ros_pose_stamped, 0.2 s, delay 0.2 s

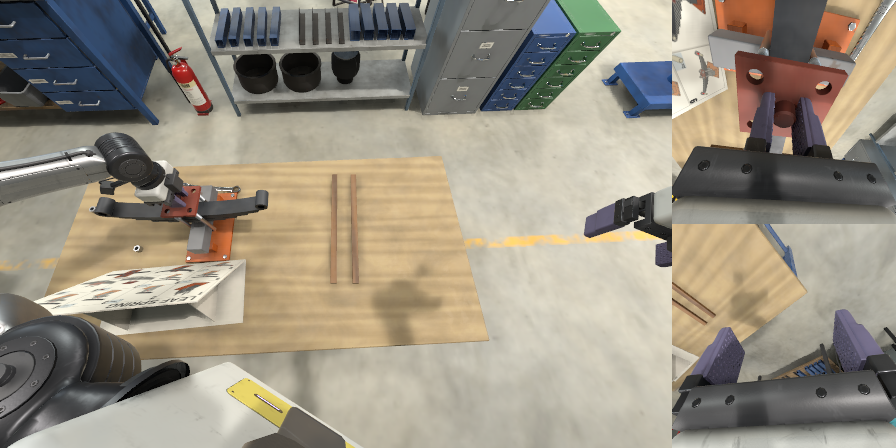R 530 -331 1237, 0 0 -100, 0 -100 0, 94. L 287 541 1027, 0 0 -100, 87 50 0, 21. Base. Camera 211 26 1596, 33 17 -93, 46 -89 0
right_pose: {position: {x: 0.5298, y: -0.3307, z: 1.2370}, orientation: {x: 1.000, y: 0.000, z: 0.000, w: 0.000}}
right_gripper: {position: 0.0940}
left_pose: {position: {x: 0.2866, y: 0.5411, z: 1.0270}, orientation: {x: -0.502, y: -0.865, z: -0.001, w: 0.000}}
left_gripper: {position: 0.0214}
base: {forward: 0.0000, left: 0.0000, turn_left: 0.000}

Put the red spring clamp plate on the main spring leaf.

right_pose: {position: {x: 0.5299, y: -0.3303, z: 1.2369}, orientation: {x: 1.000, y: 0.000, z: 0.000, w: 0.000}}
left_pose: {position: {x: 0.2867, y: 0.5419, z: 1.0063}, orientation: {x: -0.498, y: -0.867, z: 0.002, w: 0.003}}
left_gripper: {position: 0.0000}
base: {forward: 0.0000, left: 0.0001, turn_left: 0.000}
